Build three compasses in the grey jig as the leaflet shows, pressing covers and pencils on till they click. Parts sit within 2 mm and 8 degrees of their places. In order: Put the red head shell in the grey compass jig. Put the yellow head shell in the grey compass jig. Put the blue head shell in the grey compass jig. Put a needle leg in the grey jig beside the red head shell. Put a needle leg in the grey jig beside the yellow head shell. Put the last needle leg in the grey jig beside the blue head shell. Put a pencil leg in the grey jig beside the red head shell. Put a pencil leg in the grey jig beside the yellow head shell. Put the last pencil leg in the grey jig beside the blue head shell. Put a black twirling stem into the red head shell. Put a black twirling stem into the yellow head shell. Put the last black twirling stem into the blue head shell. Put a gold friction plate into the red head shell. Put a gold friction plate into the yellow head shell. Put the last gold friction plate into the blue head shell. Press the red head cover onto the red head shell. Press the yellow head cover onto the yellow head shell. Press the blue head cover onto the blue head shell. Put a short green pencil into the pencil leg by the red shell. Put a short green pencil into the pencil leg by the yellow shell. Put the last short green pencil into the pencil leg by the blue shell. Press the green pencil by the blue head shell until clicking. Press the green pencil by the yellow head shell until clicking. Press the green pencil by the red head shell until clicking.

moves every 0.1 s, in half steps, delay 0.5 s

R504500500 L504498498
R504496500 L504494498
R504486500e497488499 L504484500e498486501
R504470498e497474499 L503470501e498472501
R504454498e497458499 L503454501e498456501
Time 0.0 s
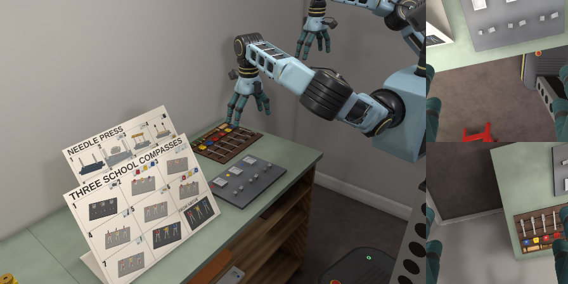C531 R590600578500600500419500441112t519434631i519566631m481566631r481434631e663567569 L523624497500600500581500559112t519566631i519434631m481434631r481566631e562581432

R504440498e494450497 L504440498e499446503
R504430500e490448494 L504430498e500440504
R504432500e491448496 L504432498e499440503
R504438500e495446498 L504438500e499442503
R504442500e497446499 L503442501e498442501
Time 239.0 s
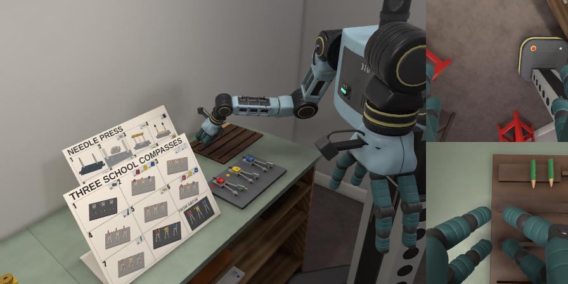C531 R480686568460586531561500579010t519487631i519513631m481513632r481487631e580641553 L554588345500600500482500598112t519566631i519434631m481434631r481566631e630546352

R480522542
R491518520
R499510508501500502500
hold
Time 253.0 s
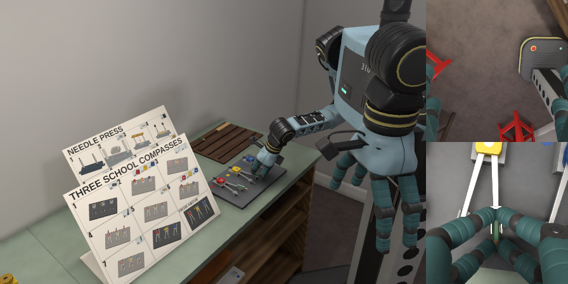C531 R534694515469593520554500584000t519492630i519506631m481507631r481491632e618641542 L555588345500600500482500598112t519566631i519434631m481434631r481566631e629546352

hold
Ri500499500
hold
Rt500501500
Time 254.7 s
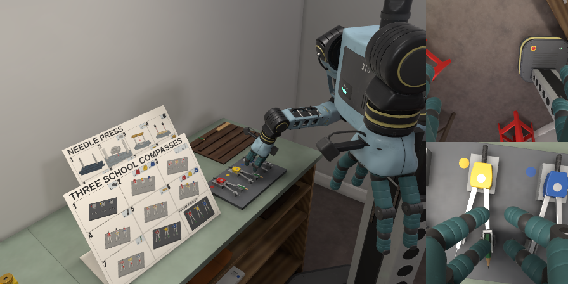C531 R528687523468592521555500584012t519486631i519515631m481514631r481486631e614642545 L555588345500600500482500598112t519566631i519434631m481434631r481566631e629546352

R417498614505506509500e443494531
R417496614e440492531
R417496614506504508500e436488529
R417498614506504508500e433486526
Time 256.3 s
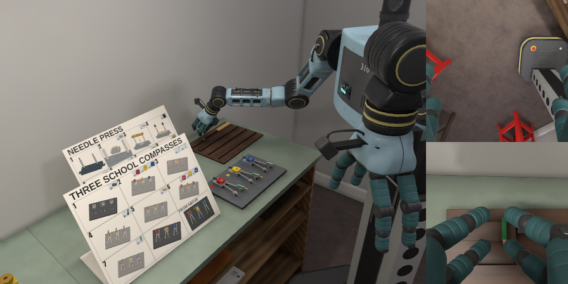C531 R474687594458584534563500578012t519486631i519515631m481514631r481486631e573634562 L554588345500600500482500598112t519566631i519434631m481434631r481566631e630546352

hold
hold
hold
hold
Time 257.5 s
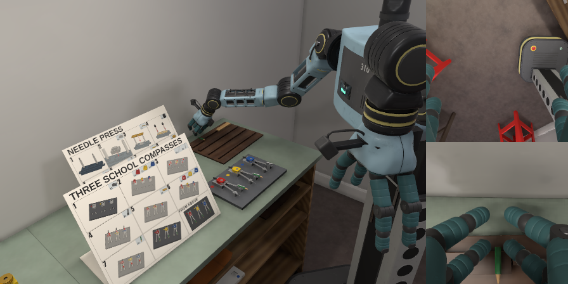C531 R470691600457583536564500577012t519486631i519515631m481514631r481486631e567633561 L554588345500600500482500598112t519566631i519434631m481434631r481566631e630546352

R507514496503500503500t500504500m500495500
R512508493t500505498i500492497m500494498r500507497
R515502490
R512498493r500507497
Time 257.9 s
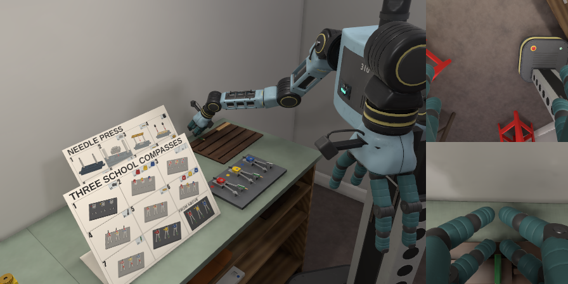C531 R469693601454580538563500578002t519491631i519509631m481510631r481492631e567633560 L554588345500600500482500598112t519566631i519434631m481434631r481566631e630546352

R507494496m500494497
R503488500497500497500t500501499i500496498m500497498r500503498
R500480500494500492500t500496500i500503499m500503499r500496499
R506478495489500486500t500492500i500508500m500507500r500492500
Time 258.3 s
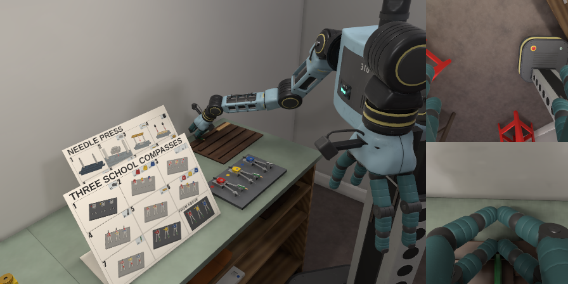C531 R469695600452579539563500578000t519494631i519506632m481507631r481494632e567634560 L554588345500600500482500598112t519566631i519434631m481434631r481566631e630546352

R516480487482500478500i500508500r500492500
R528490480476500471500
R535498474473500467500
R535506474479500474500
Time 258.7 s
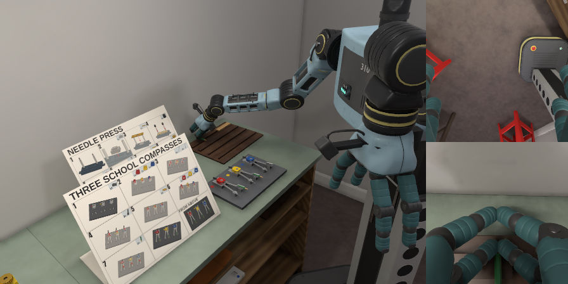C531 R471694599453579538563500578000t519493631i519506632m481507631r481494631e569635560 L554588345500600500482500598112t519566631i519434631m481434631r481566631e630546352

R531510478e505498506
R521508485
hold
hold
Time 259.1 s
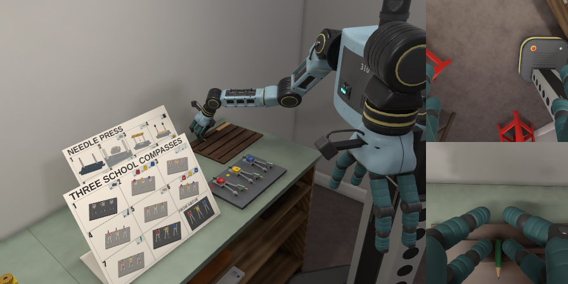C531 R473692597463588530563500578011t519486631i519514631m481513631r481487631e567633561 L554588345500600500482500598112t519566631i519434631m481434631r481566631e630546352

hold
hold
R501508502500498500500
R503516503
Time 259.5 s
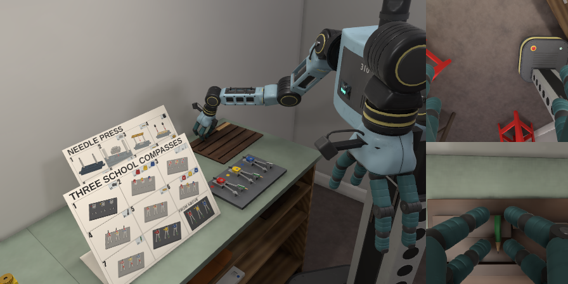C531 R478694594471593524563500578012t519486631i519514631m481514631r481486631e567632562 L554588345500600500482500598112t519566631i519434631m481434631r481566631e630546352

R501520502
R501516502
R503512500
R503508500
hold
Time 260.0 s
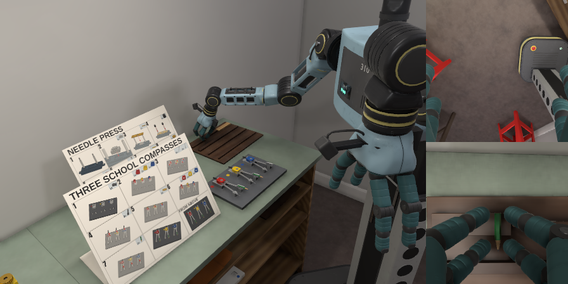C531 R478694593471593524562500578012t519486631i519514631m481514631r481486631e567632562 L554588345500600500482500598112t519566631i519434631m481434631r481566631e630546352

hold
Rt500505500i500494500m500495500r500505500
hold
Rt500505500i500494500
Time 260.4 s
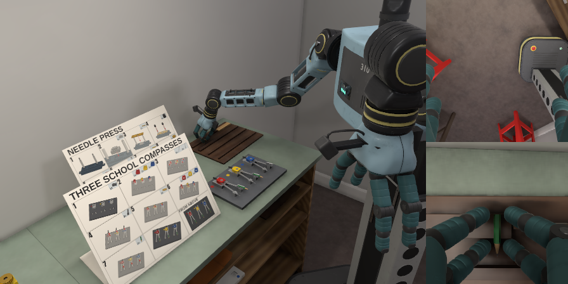C531 R478697594471593523562500578012t519486631i519514631m481514631r481486631e567632561 L554588345500600500482500598112t519566631i519434631m481434631r481566631e630546352

Rt500505500i500494500m500495500r500506500
Rt500505500i500495500m500495500r500507500
R503504503t500504500m500495500r500507499
R503502503t500502499i500497498m500498499r500504498
R503496503t500504498i500493496m500496497r500508496
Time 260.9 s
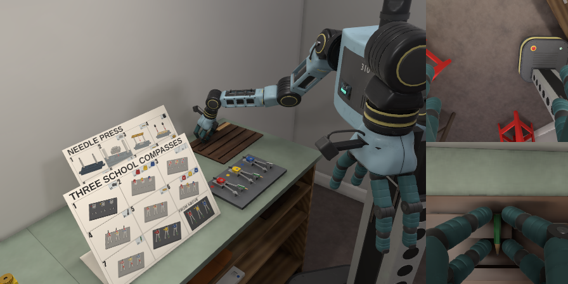C531 R478697593471593523562500578006t519489631i519511632m481512631r481487632e567632561 L555588345500600500482500598112t519566631i519434631m481434631r481566631e630546352

R504484502t500503498i500493497
R506466501t500504498i500492497m500495498r500508497
R509456495
R514456489
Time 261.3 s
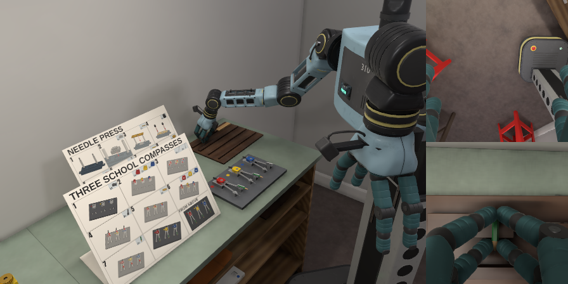C531 R478697593471593523562500578000t519493632i519507632m481507631r481489633e567632561 L555588345500600500482500598112t519566631i519434631m481434631r481566631e630546352

R515468487m500494498
R511480491i500494498
R507492496
Rt500503499
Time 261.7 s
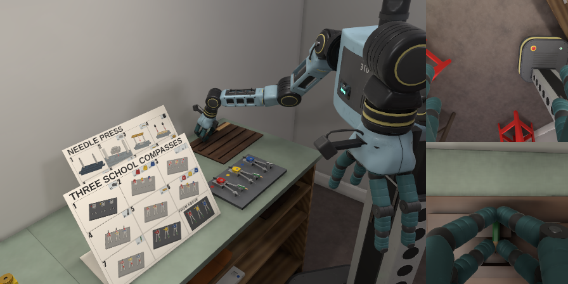C531 R478695594471593523562500578000t519494631i519506631m481507630r481491631e568632562 L554588345500600500482500598112t519566631i519434631m481434631r481566631e629546352

Ri500494497
hold
R504498499
R512490493
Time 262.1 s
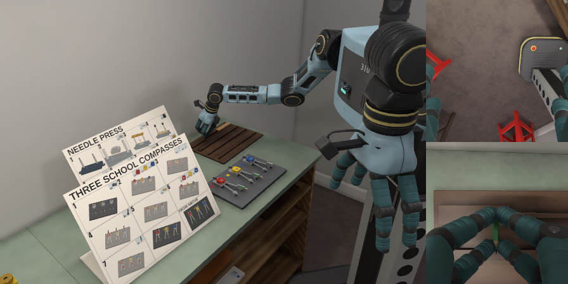C531 R480689592471593524562500578000t519494631i519506632m481507631r481491631e571633563 L555588345500600500482500598112t519566631i519434631m481434631r481566631e630546352

R522484482
R546482462500498500500i500495498
R568484442500496500500t500503499
R590490424500494500500e597520498
R603494414e606518494
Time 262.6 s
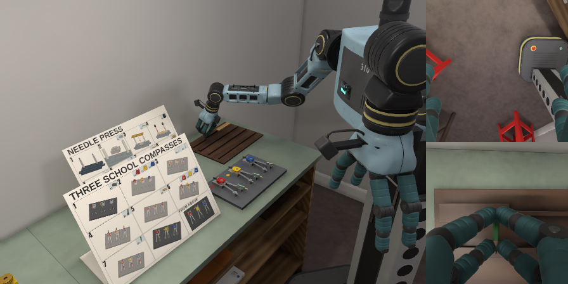C531 R480689592471593523562500578000t519493631i519506631m481507631r481491631e571633563 L554588345500600500482500598112t519566631i519434631m481434631r481566631e630546352

R609498409499496498500t500502498i500496497e609514488
R612500406497496500500e609510481
R612502406499494498500e608504477
R613500408499494498500i500496498e606498475
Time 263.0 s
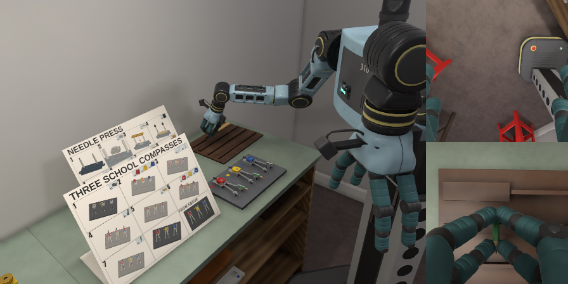C531 R487686585470593523561500579000t519493631i519506631m481507631r481491631e578635563 L554588345500600500482500598112t519566631i519434631m481434631r481566631e630546352

R612500406e604492472
R613500405499496498500e602486471
R613502405499496498500e600478470
R612502406499494498500
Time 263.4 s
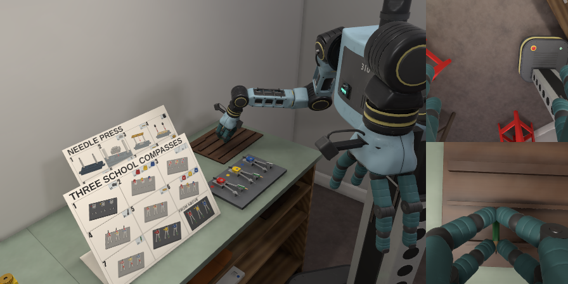C531 R504686571469592523559500581000t519493630i519506631m481507631r481491631e595638562 L555588345500600500482500598112t519566631i519434631m481434631r481566631e629546352

R610504407
R606506411497496500500
R593512421497496500500e575462472
R579518436e560464479
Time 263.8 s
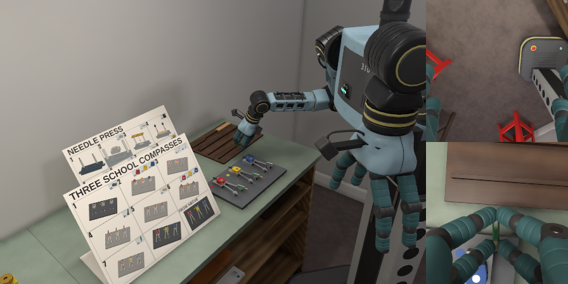C531 R522686556469592522557500582000t519493630i519506630m481507631r481491631e612637558 L554588345500600500482500598112t519566631i519434631m481434631r481566631e629546352

R557522453499496498500
R539524468
R520520484
R511516494
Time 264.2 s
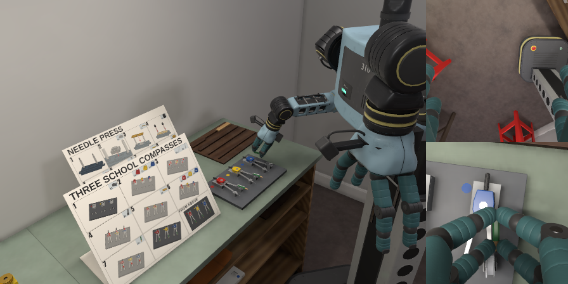C531 R539687541468592521554500584000t519493630i519506630m481507631r481491631e628632552 L555588345500600500482500598112t519566631i519434631m481434631r481566631e629546352

R504510499
Rt500501500
hold
hold
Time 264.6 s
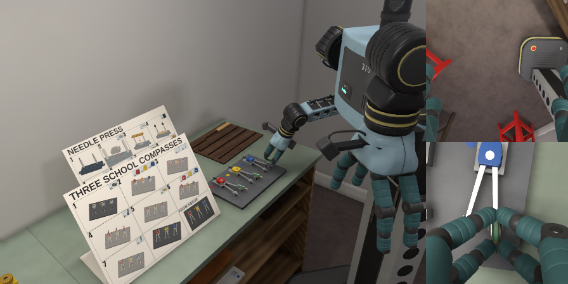C531 R548690533468593520553500585000t519493630i519506630m481507631r481491631e636627549 L555588345500600500482500598112t519566631i519434631m481434631r481566631e629546352

Rt500502499
hold
hold
R500500503
hold
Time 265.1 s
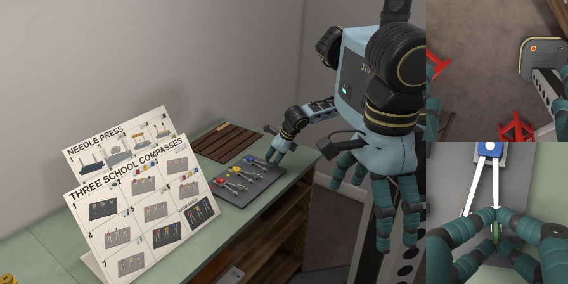C531 R549691532468593520553500585000t519493631i519506630m481507631r481491631e637627548 L555588345500600500482500598112t519566631i519434631m481434631r481566631e629546352

hold
R500502503
R500506503
R500508503
R498510501
R498510501
R501510502i500497499
R501508502t500499499i500500499m500497498r500504498
Rt500494500i500507500m500503499r500499499
Rt500490501i500511501m500507500r500495500
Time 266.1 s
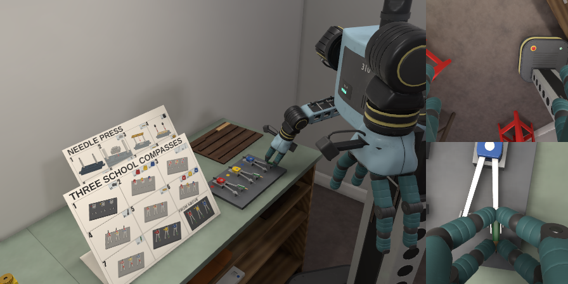C531 R549692533468593520553500585000t519493630i519506630m481507631r481491631e637627548 L555588345500600500482500598112t519566631i519434631m481434631r481566631e629546352

Rt500492501m500507500r500495500
Ri500505500
Rt500499500
Rt500501500m500501500
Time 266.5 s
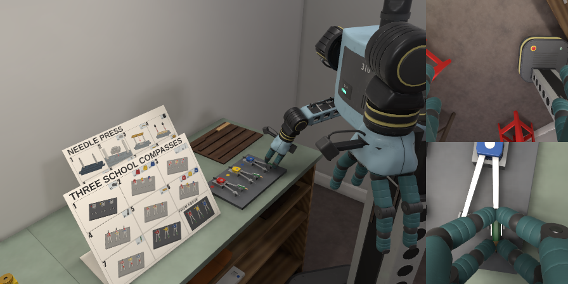C531 R549694533468593520553500585000t519492630i519506631m481507631r481491631e636628548 L555588345500600500482500598112t519566631i519434631m481434631r481566631e629546352

hold
Ri500499500
Rt500501500
hold
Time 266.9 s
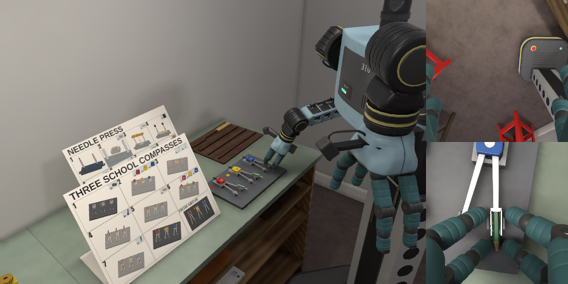C531 R549694533468593520553500585016t519483631i519516631m481513631r481487631e636628548 L555588345500600500482500598112t519566631i519434631m481434631r481566631e629546352

Rt500501500
R500494503t500501500
R497484503i500499500
R494478505
R491476505
R491480505
Re494502508
hold
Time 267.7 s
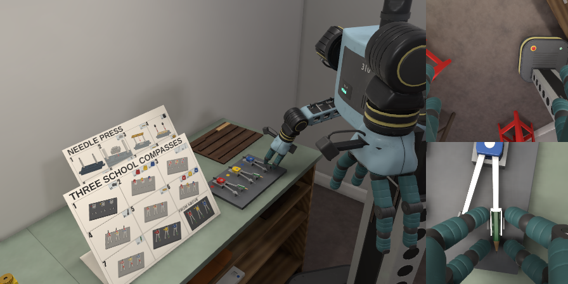C531 R549693533468593520553500585013t519485631i519515631m481514631r481486631e636628548 L555588345500600500482500598112t519566631i519434631m481434631r481566631e629546352

hold
hold
hold
Rt500503500i500500501m500500501r500500501
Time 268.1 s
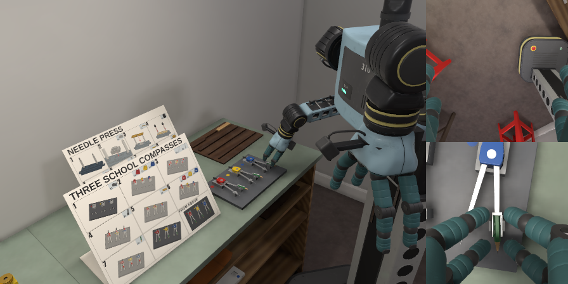C531 R547690533468593520552500585012t519486631i519514631m481514631r481486631e636628548 L555588345500600500482500598112t519566631i519434631m481434631r481566631e629546352

Rt500514501i500498504m500496502r500499504
Rt500532497i500498507m500498507r500500507
Rt500544488i500496507m500496507r500500507
Rt500536485i500498505r500505504
Rt500528483
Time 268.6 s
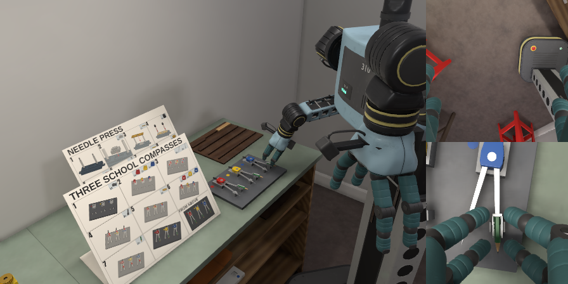C531 R547689533468593520553500585012t519486631i519514631m481514631r481486631e635628549 L555588345500600500482500598112t519566631i519434631m481434631r481566631e629546352

Rt500520486i500489500m500497501
Rt499512491i500492500m500498500
Rt497504495i500481495m500493494r500501495
Rt490493500i500482483m500498484r500502484
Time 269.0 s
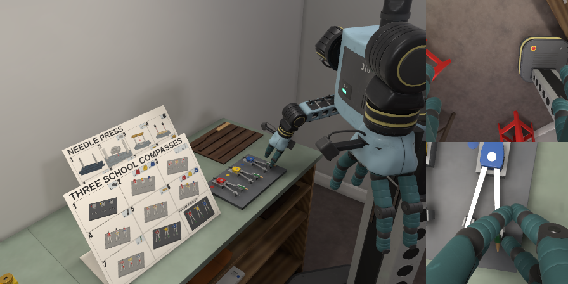C531 R547689533468593520553500585000t519513632i519523640m481512638r481485638e635628549 L555588345500600500482500598112t519566631i519434631m481434631r481566631e629546352

Rt485485502i500481470m500503472r500499472
Rt488485501i500488468m500507472r500497471
Ri500495479
Rt496492501i500501490
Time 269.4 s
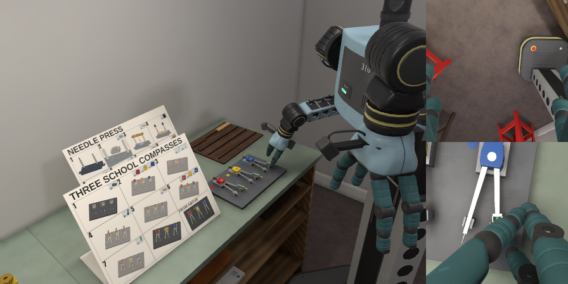C531 R547689533468593520553500585000t518520629i519531641m481509639r481489639e635628549 L555588345500600500482500598112t519566631i519434631m481434631r481566631e629546352

Rt497497500i500503497m500502495
Rt498500500i500500497
R500504503i500499497m500501499r500499499
R500512503i500498497
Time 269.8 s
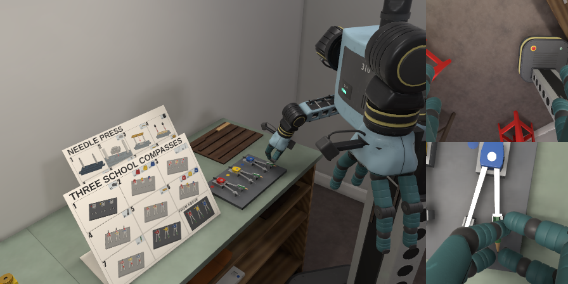C531 R547689533468593520553500585000t504505630i519513615m481509613r481490613e635628549 L555588345500600500482500598112t519566631i519434631m481434631r481566631e629546352

R500518503t499500500
R500520503t499500501i500499498
R500518503
R500518503t499499501i500499499
R501516502
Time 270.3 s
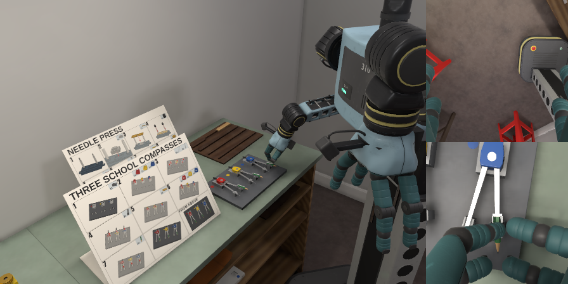C531 R547690533468593520553500585000t502501631i519515608m481512605r481488606e635628549 L555588345500600500482500598112t519566631i519434631m481434631r481566631e629546352

R501520502
R501522504
Rt500496502
R502522506t500494502
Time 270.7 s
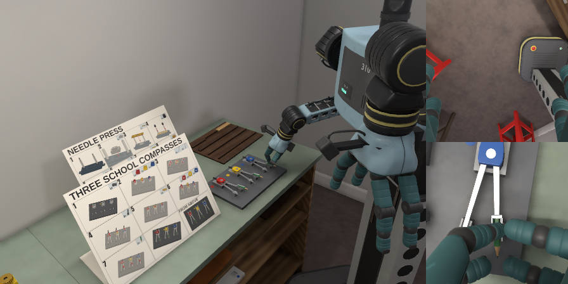C531 R547692534468593520553500585000t501501632i519513606m481513606r481487605e635628549 L555588345500600500482500598112t519566631i519434631m481434631r481566631e629546352

hold
R504518507t500492503
R504512507t499491504
R504506507
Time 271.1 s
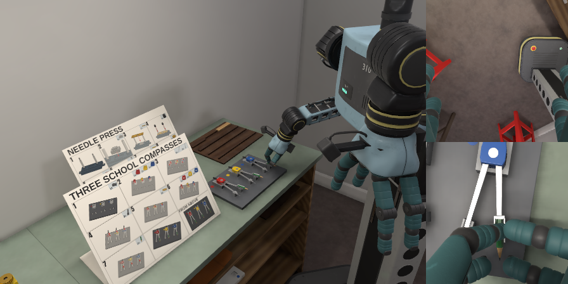C531 R546693533467592520552500585000t501504631i519513606m481513606r481487605e635629548 L555588344500600500482500598112t519566631i519434631m481434631r481566631e629546352

R504500505t499491504
R503494503
R501486502t500492503e501496507
R490480488
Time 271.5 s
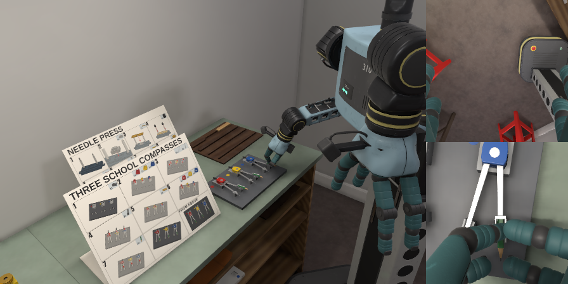C531 R546693533467592520552500585000t502505630i519513606m481513606r481487605e635629548 L555588344500600500482500598112t519566631i519434631m481434631r481566631e629546352

R471480467t500499500
R453484445t500504498
R442492432t500505498
R440498430t500504499e432556455
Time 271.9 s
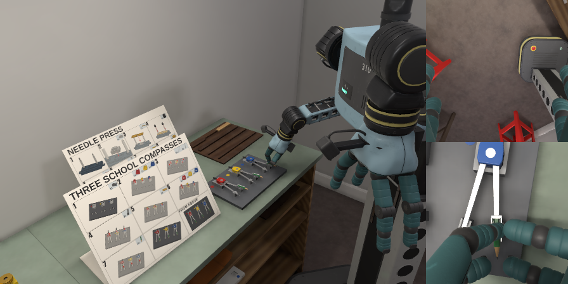C531 R547692534468593520552500585000t501500633i519513606m481513606r481487605e635629548 L555588345500600500482500598112t519566631i519434631m481434631r481566631e629546352

R445502436t500502499e436546459
R457504450
R468504464
R481504477
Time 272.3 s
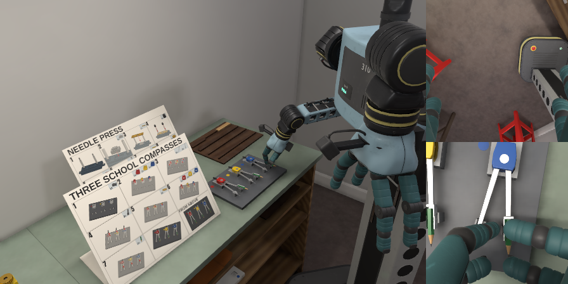C531 R544690530468593520553500585000t501496634i519513606m481513606r481487605e632632546 L555588345500600500482500598112t519566631i519434631m481434631r481566631e629546352

hold
hold
hold
hold
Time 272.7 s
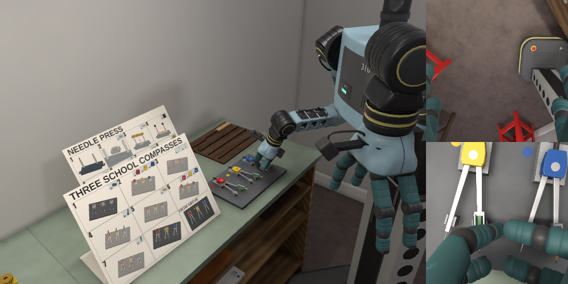C531 R534690519468593520553499585000t501500632i519513606m481513606r481487605e622640539 L554588345500600500482500598112t519566631i519434631m481434631r481566631e629546352

R500506503
R501510504
R501514504500498500500
R501514504
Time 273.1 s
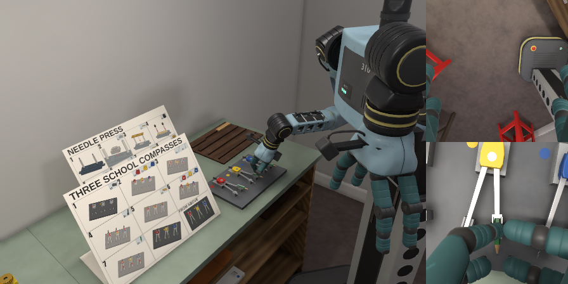C531 R532690516468593520553500585000t501500632i519513606m481513606r481487605e619642537 L555588345500600500482500598112t519566631i519434631m481434631r481566631e629546352

R500516503
R500516503
R501516502
R503518503
R501518504t500500501
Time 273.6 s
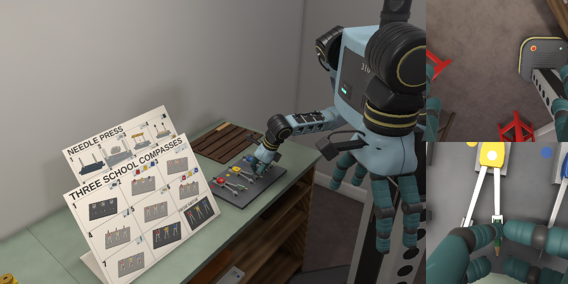C531 R532692516468593520552500585000t501500632i519513606m481513606r481487605e619642537 L555588345500600500482500598112t519566631i519434631m481434631r481566631e629546352

R502518506
hold
Rt499497501
R504512507t499496501
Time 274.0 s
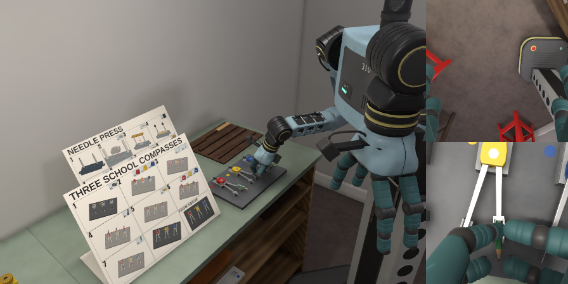C531 R532693516468593520552500586000t502501632i519513606m481513606r481487605e619642537 L555588344500600500482500598112t519566631i519434631m481434631r481566631e629546352

R504506507
R505500506t499495502
R504494505
R503486503
R499478498t500496501e493502501
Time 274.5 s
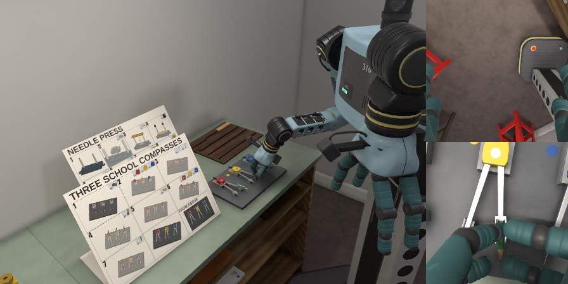C531 R531693515467592519552500586000t501503631i519513606m481513606r481487605e619642537 L555588344500600500482500598112t519566631i519434631m481434631r481566631e629545352

R482476478t500498500e474512487
R465482457500502500500t500502499e452522470
R447490438t500503499
R437496430
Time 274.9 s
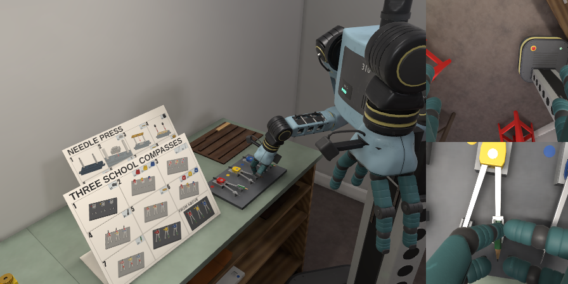C531 R532693516468593520552500586000t501500633i519513606m481513606r481487605e619642537 L555588345500600500482500598112t519566631i519434631m481434631r481566631e629546352

R442500432
R450502442
R465502457
R477502472498500501500
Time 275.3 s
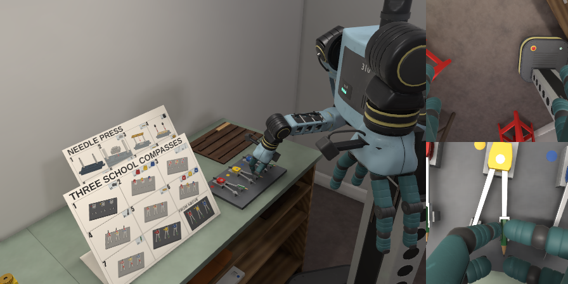C531 R530690513468593520552500585000t501498633i519513606m481513606r481487605e616643535 L555588345500600500482500598112t519566631i519434631m481434631r481566631e629546352

R487502485
hold
hold
hold
